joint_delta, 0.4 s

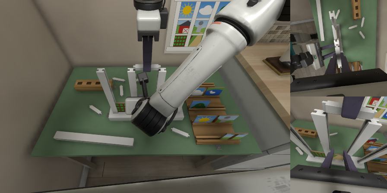R joints 112 1 -129 124 -130 77 -40, 451 -39 922, 72 -5 -70, -7 -100 0, 38. L joints 118 0 -107 70 -58 86 -30, 469 -41 1075, 0 0 -100, 100 -8 0, 17. Torso joints 379. Base. Head -5 53. Camera 144 -6 1340, 60 -5 -80, -9 -100 0

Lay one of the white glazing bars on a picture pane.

L494501495509494491504483 B500500500 E500500
